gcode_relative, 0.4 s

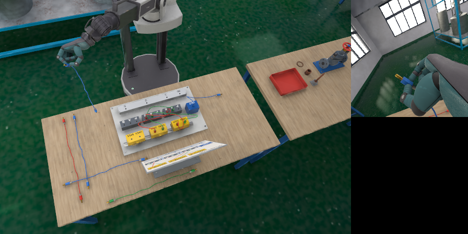R 646 -577 1426, 80 -40 -44, -44 -90 3, 0, tips 19 36 104, 19 59 104, 7 33 73, -8 29 65, -17 30 58. Base. Camera 1376 -435 2276, -38 23 -90, 35 93 9

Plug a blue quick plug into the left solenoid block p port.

G91 G1 X0.0 Y0.0 Z0.0 A0.0 B0.0 C0.0 S0.6
